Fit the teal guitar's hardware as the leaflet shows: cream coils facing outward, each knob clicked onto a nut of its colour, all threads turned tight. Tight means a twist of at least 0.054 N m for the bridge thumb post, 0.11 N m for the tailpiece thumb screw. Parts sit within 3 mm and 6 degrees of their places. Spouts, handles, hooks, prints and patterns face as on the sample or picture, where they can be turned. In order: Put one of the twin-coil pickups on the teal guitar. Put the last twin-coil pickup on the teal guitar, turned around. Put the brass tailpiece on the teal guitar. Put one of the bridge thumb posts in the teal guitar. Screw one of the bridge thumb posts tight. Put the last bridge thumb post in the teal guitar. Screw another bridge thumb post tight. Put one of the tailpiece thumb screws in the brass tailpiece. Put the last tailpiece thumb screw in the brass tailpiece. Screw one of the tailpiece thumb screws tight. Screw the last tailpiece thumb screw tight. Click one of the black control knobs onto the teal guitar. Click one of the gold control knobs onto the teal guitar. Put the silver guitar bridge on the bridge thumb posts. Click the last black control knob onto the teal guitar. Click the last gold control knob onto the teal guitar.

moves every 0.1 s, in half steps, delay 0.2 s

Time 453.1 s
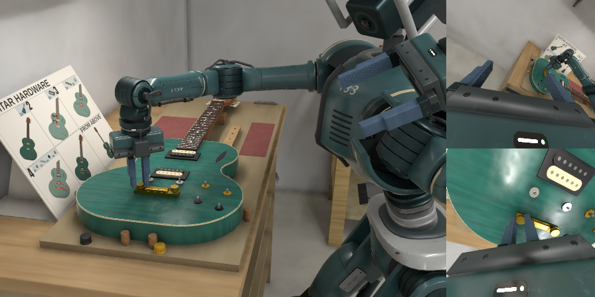C524 R452636502501600500594499533017e500588559 L540555411411546509496475597110e608593370

R500500500500566500500
R501500498500536500500
R501500498500512500500
hold
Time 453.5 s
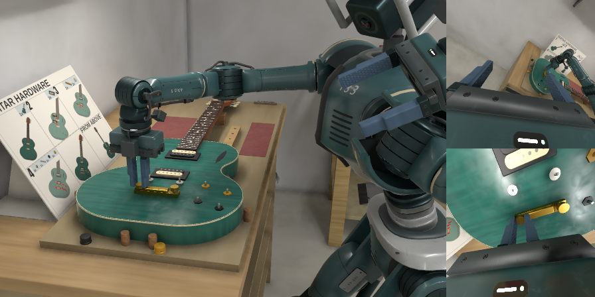C524 R452636502501600500595499468017e500589559 L540555411411546509496475597110e608593370

hold
R500500500500484500510
R500500500500464500507
R500500500500436500500
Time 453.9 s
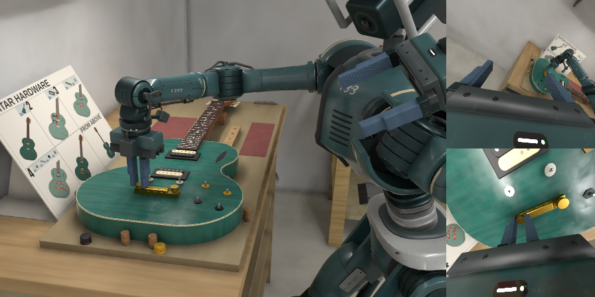C524 R452636502501600500593499462017e500589559 L540555411411546509496475597110e608593370

R500498500500412500500
R500500500500400500500
R500500500500398500500
R500500500500398500500
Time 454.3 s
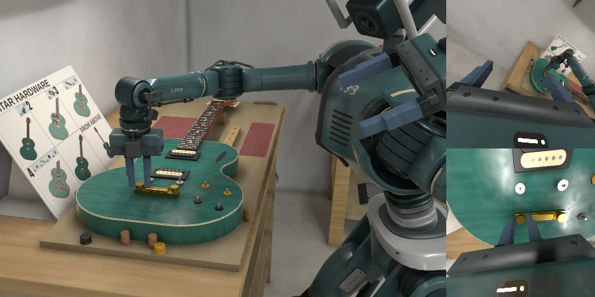C524 R452636502501600500600499507024e500588559 L540555411411546509496475597110e608593370

R500500500500398500500
R500500500500398500500
R499500502500398500500
R499500502500398500500
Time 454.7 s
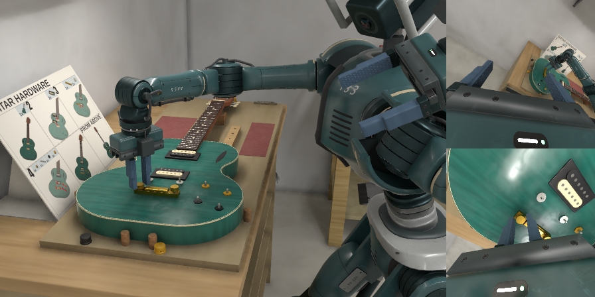C524 R452636501501600500566499575024e500587559 L540555411411546509496475597110e608593370

R500500500500398500500
R501500498500398500500
R500500500500398500500
R500500500500398500500
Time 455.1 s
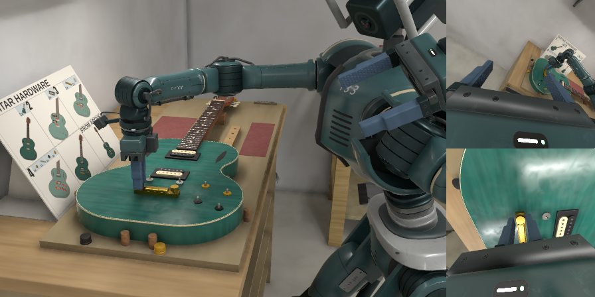C524 R452636502501600500505500600024e500586559 L540555411411546509496475597110e608593370

R500500500500398500500
R500500500500398500500
R500498500500398500500
R500498500500398500500
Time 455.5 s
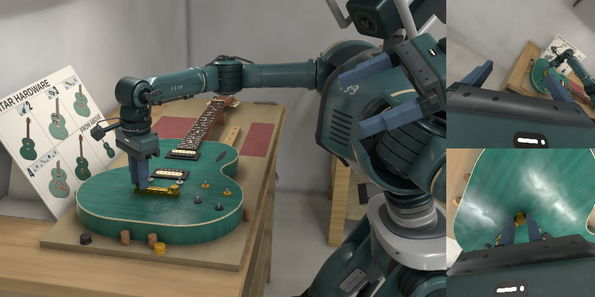C524 R452636502501600500434500575024e500585559 L540555411411546509496475597110e608593370

R500500500500398500500
R500502500500398500500
R498500499500398500500
R498500499500398500500
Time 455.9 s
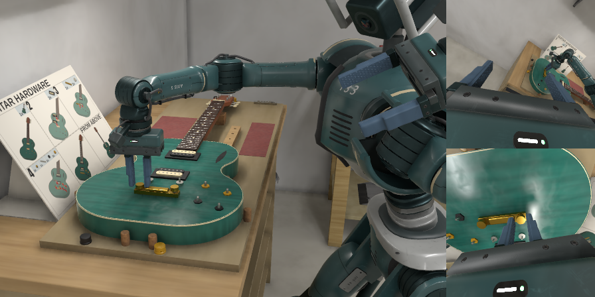C524 R452636502501600500400501507024e499584559 L540555411411546509496475597110e608593370

R500500500500398500500
R500500500500398500500
R500500500500398500500
R500500500500398500500
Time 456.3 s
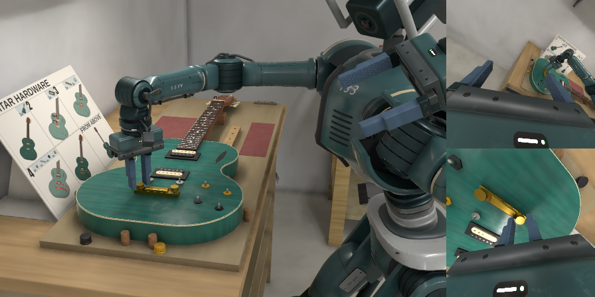C524 R452636502501600500430501428024e499584560 L540555411411546509496475597110e608593370

R500500500500400500500
R500500500500400500500
R500500500502402501500
R500500500502416501500
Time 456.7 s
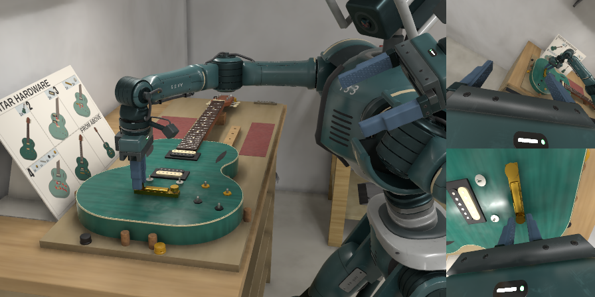C524 R452636502501600500500500400024e499583560 L540555411411546509496475597110e608593370

R501500498500438500485
R500500500500468500500
R500500500500496500500
R500500500500518500500
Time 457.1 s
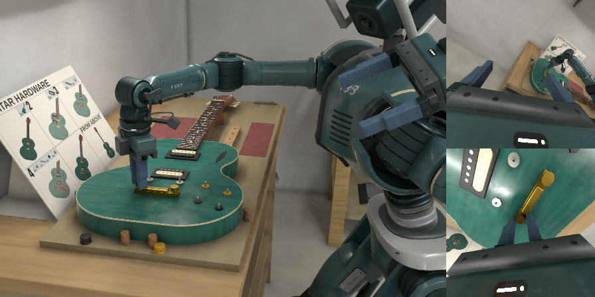C524 R452636501501600500558500419024e499583560 L540555411411546509496475597110e608593370

R500500500500536500500
R500500500500566500500
R500500500500594500500
R500500500500606500500e502510501
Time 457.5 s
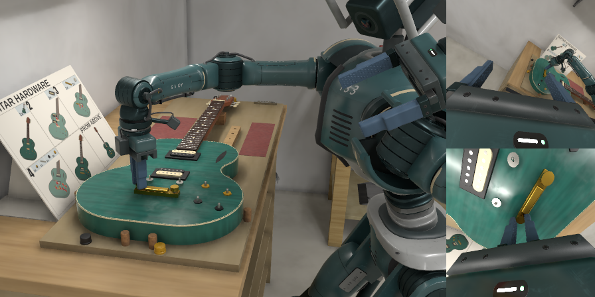C524 R452636502501600500550500413018e499583560 L540555411411546509496475597110e608593370

R501500498500610500500
R501500498500610500500
R501500498498608499500
R501500498498608499500
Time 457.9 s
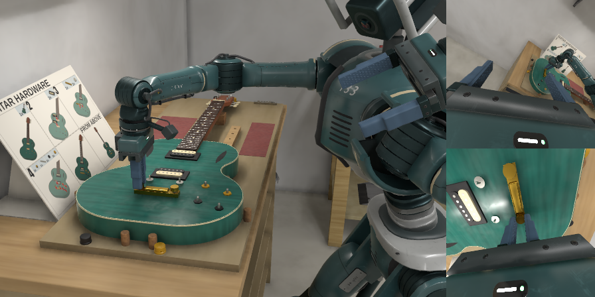C524 R452636502501600500486501401018e499584559 L540555411411546509496475597110e608593370

R501500498500610500500
R501500498500610500500
R501500498499608502500
R501500498499608502500
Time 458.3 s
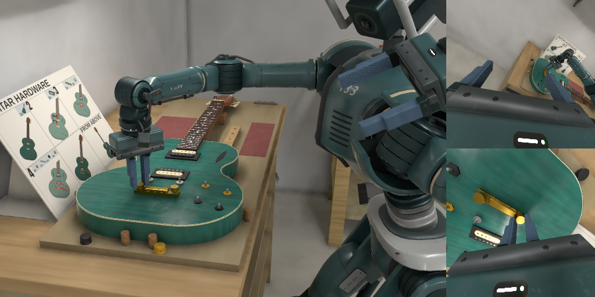C524 R452636502501600501412501452018e499585559 L540555411411546509496475597110e608593370

R499500497498610499500
R499500497498610499500
R499500497499608502500
R499500497499608502500
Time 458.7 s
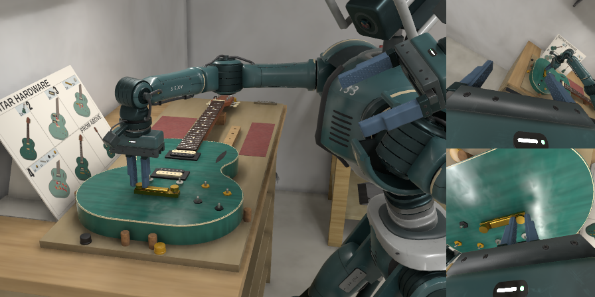C524 R452636502501600500405501532018e499585559 L540555411411546509496475597110e608593370

R499500497500610500500
R498500499500610500500
R498500499499608502500
R498500499499608502500e500510500
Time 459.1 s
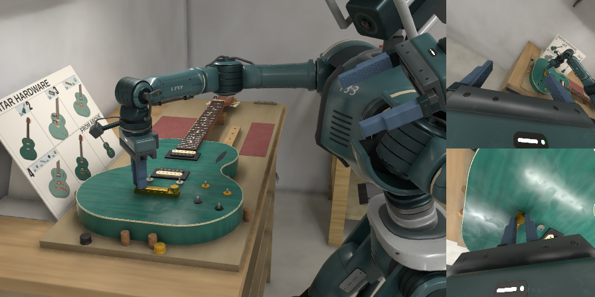C524 R452636502501600500459500591018e500586559 L540555411411546509496475597110e608593370

R498500499500610500500
R498500499500610500500
R498500499500610500500
R498500499500610500500
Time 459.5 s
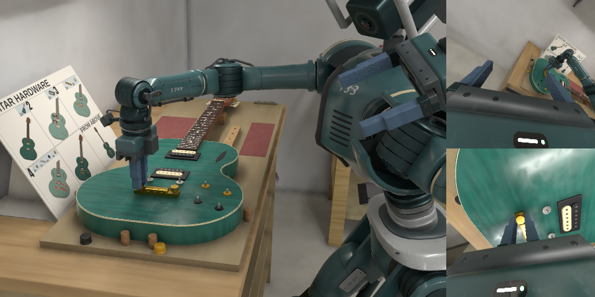C524 R452636502501600500539499592018e500587559 L540555411411546509496475597110e608593370

R500500500500608500500
R500500500500608500500
R500500500500606500500
R500500500500590500500
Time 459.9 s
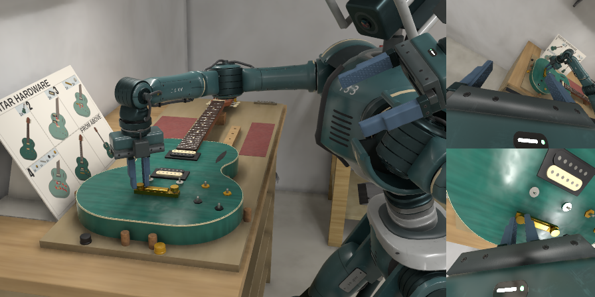C524 R452636502501600500594499533018e500588559 L540555411411546509496475597110e608593370

R500500500500566500500
R500500500500536500500
hold
hold
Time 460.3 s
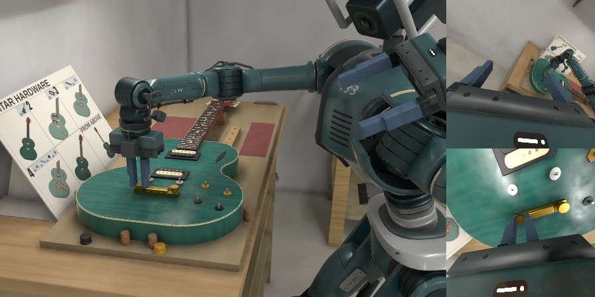C524 R452636502501600500595499468018e500589559 L540555411411546509496475597110e608593370

R500500500500484500510
R500500500500464500506
R500500500500434500500
R500500500500406500500
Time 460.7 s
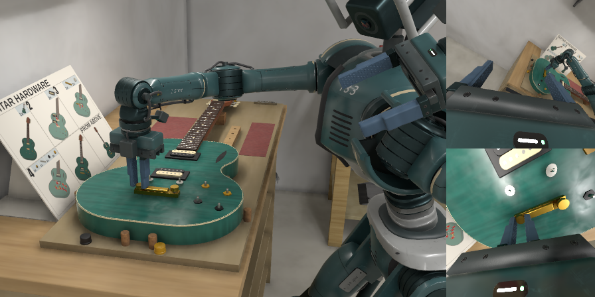C524 R452636502501600500593499465018e500589559 L540555411411546509496475597110e608593370

R500500500500394500500
R499500502500392500500
R499500502500390500500
R500500500500390500500
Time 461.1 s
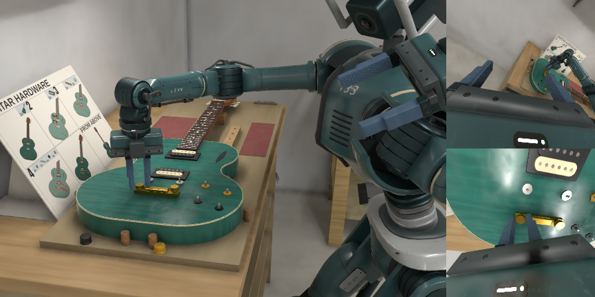C524 R452636501501600500595499530024e500588559 L540555411411546509496475597110e608593370

R500498500500390500500
R500498500500390500500
R500500500499390502500
R500502500500392500500
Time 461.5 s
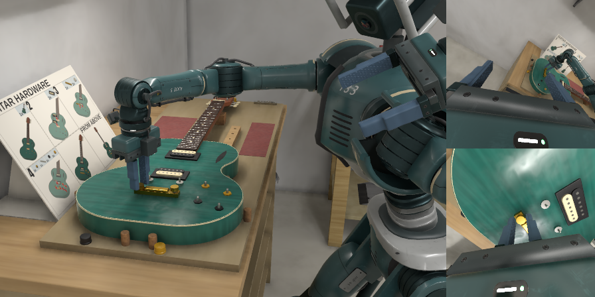C524 R452636502501600500542499591024e500587559 L540555411411546509496475597110e608593370

R500500500500392500500
R501500498500390500500
R500500500500390500500
R500500500500390500500
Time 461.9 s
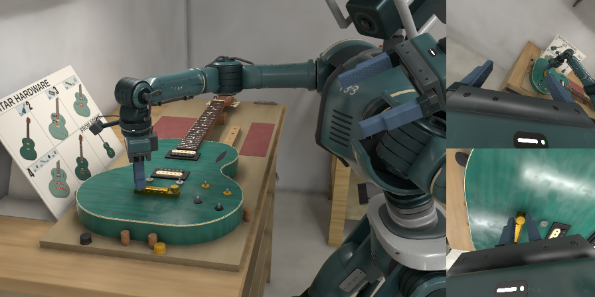C524 R452636502501600500472500596024e500586559 L540555411411546509496475597110e608593370

R500500500500390500500
R500500500500392500500
R500498500500392500500
R500498500500390500500
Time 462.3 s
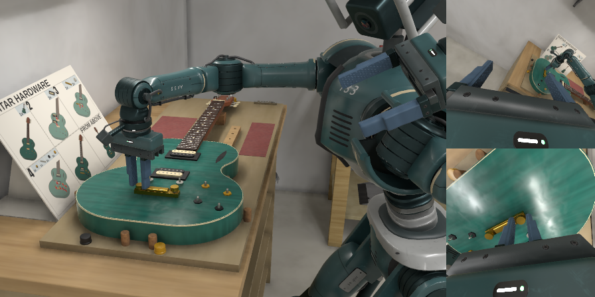C524 R452636502501600500406501534024e499585559 L540555411411546509496475597110e608593370

R500500500500390500500
R500502500500390500500
R500500500500390500500
R500500500500392500500
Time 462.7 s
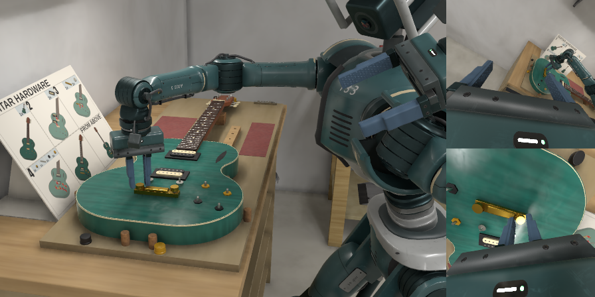C524 R452636502501600500411501454024e499584559 L540555411411546509496475597110e608593370

R500500500500392500500
R500500500500390500500
R500500500500390500500
R500500500502394501500
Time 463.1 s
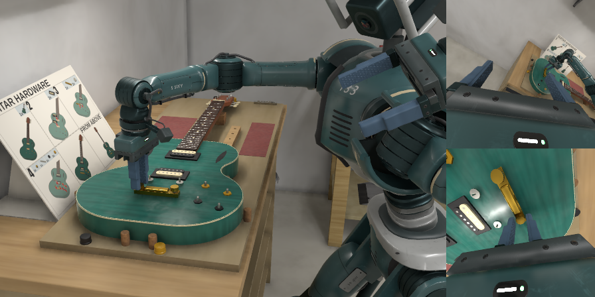C524 R452636502501600500474500404024e499584560 L540555411411546509496475597110e608593370

R500500500502412501500
R500500500500434500500
R500500500500464500500
R500500500500488500500
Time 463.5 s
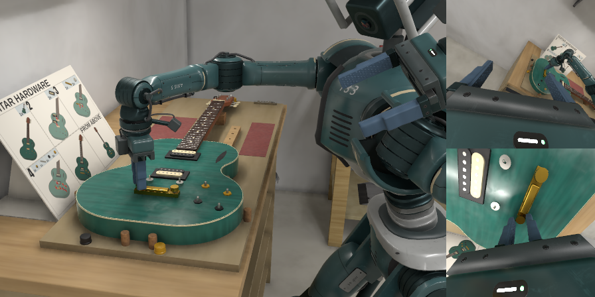C524 R452636502501600500548500412024e499583560 L540555411411546509496475597110e608593370

hold
R500500500500500500476
hold
hold
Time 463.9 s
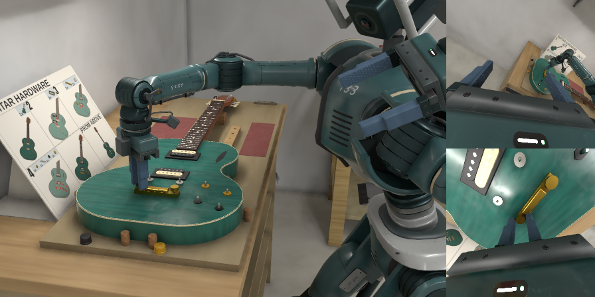C524 R452636502501600500562500421024e499583560 L540555411411546509496475597110e608593370

hold
R500500500500504500500
R500500500500516500500
R500500500500534500500
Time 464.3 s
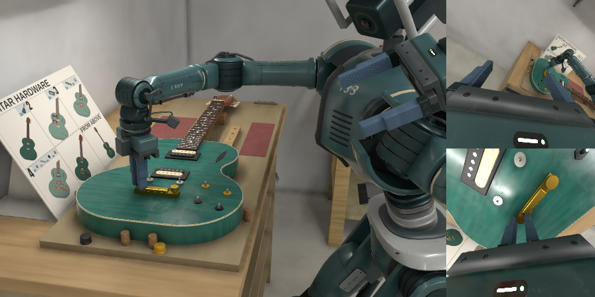C524 R452636502501600500562500421017e499583560 L540555411411546509496475597110e608593370

R501500498500566500500
R501500498500594500500
R501500498500606500500
R500500500500610500500e502510501
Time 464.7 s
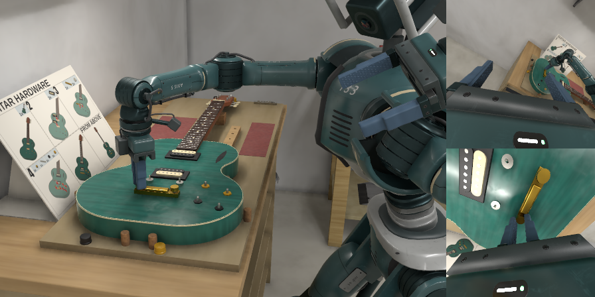C524 R452636502501600500537500407017e499583560 L540555411411546509496475597110e608593370

R500500500500610500500
R501500498498610499500
R501500498498610499500
R501500498500608500500
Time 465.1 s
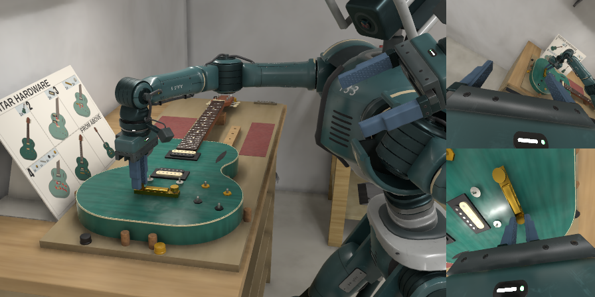C524 R452636502501600501458501409017e499584559 L540555411411546509496475597110e608593370

R501500498500608500500
R500500500500610500500
R500500500500610500500
R500500500500610500500
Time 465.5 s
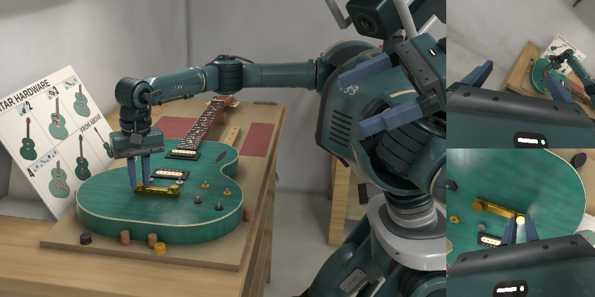C524 R452636502501600500408501460017e499585559 L540555411411546509496475597110e608593370

R498500499500610500500
R498500499499610502500
R500500500499610502500
R500500500500610500500
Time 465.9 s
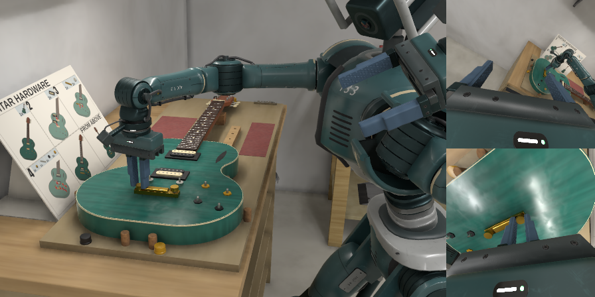C524 R452636502501600500414501550017e499585559 L540555411411546509496475597110e608593370

R500500500500608500500
R501500498500608500500
R500500500500610500500
R500500500500602500500e498508495
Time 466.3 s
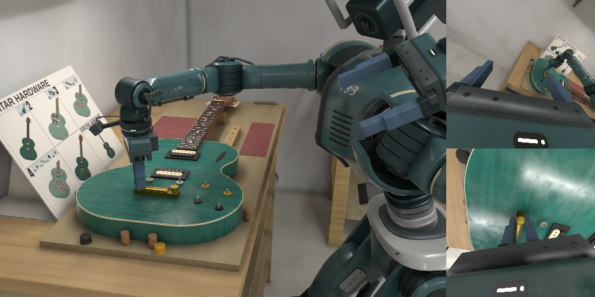C524 R452637502501600500478500598017e500586559 L540555411411546509496475597110e608593370

R500500500500564500500
R500500500500524500500
hold
hold
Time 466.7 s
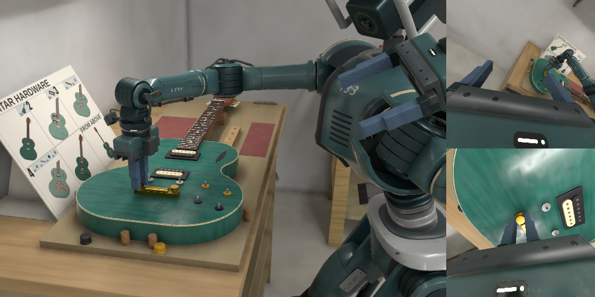C524 R452637502501600500542499591018e500587559 L540555411411546509496475597110e608593370

R500500500500520500500
R500500500500536500500
R500500500500526500500
R500500500500510500500
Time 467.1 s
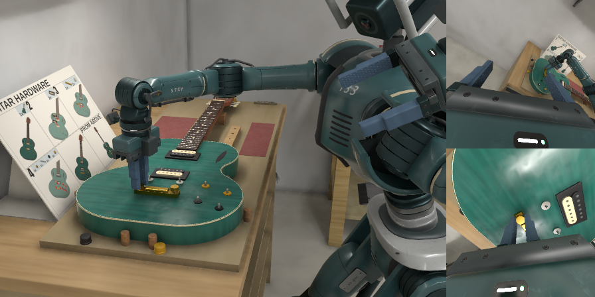C524 R452636502501600500551499586018e500587559 L540555411411546509496475597110e608593370

hold
hold
R500500500500500500510
R500500500500500500507
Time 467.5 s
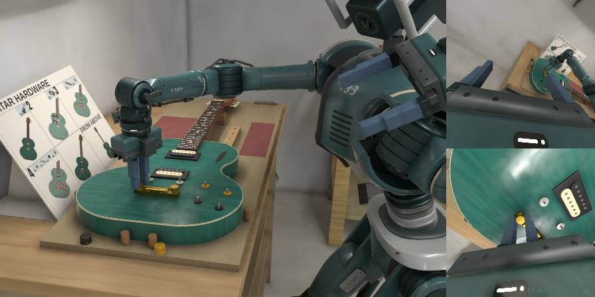C524 R452636502501600500560499580017e500588559 L540555411411546509496475597110e608593370

hold
hold
hold
hold
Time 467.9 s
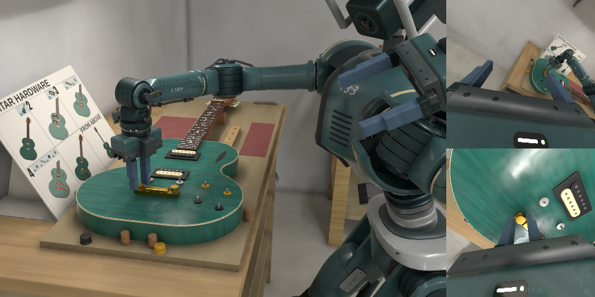C524 R452637502501600500560499580024e500588559 L540555411411546509496475597110e608593370

R500488500
R503474499500498500500
R520472496500490500500
R542478491500482500500
R561484489500474500500
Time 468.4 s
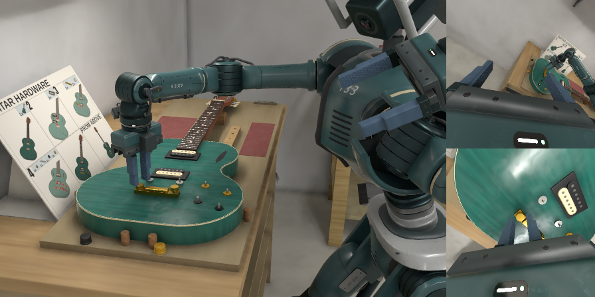C524 R452634502501600500560499580024e500586559 L540555411411546509496475597110e608593370

R572490488500468500500
R566502487500470500500
R549510490501478498500
R529512494501486498500
